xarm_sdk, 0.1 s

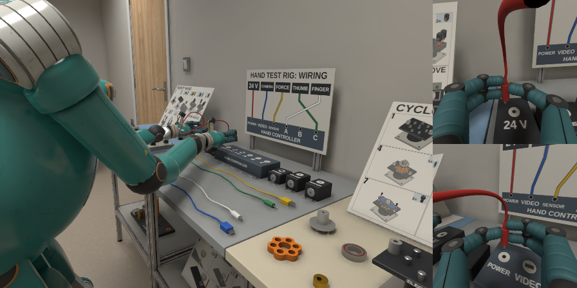R 656 117 899, 93 36 0, 36 -93 11, 5, tips 0 -12 128, 12 10 130, -12 11 129. L 653 299 896, 100 1 1, 1 -99 -12, 5, tips 0 13 128, 12 -9 130, -12 -10 130. Base. Camera 26 -729 1126, 54 80 -25, 83 -56 1
right.set_servo_cartesian([656.1, 116.5, 899.5, 89.7, -83.9, 111.5])
right.set_gripper_position(36)
right.move_thumb(0.0, -12.1, 127.9)
right.move_index(11.5, 9.7, 129.6)
right.move_middle(-11.5, 11.0, 129.3)
left.set_servo_cartesian([653.5, 299.0, 896.3, -85.1, -83.2, -94.3])
left.set_gripper_position(35)
left.move_thumb(0.0, 12.5, 128.3)
left.move_index(11.5, -9.2, 130.0)
left.move_middle(-11.5, -10.4, 130.0)
base.move(0.0, 0.0, 0.0)

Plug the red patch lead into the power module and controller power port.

right.set_servo_cartesian([655.9, 116.6, 899.1, 90.2, -83.9, 110.9])
right.set_gripper_position(0)
right.move_thumb(0.0, -2.4, 122.2)
right.move_index(11.5, 1.1, 125.1)
right.move_middle(-11.5, 2.8, 125.1)
left.set_servo_cartesian([653.4, 299.1, 896.0, -85.3, -83.4, -94.2])
left.set_gripper_position(0)
left.move_thumb(0.0, 2.2, 121.6)
left.move_index(11.5, -0.2, 125.1)
left.move_middle(-11.5, -0.6, 124.8)
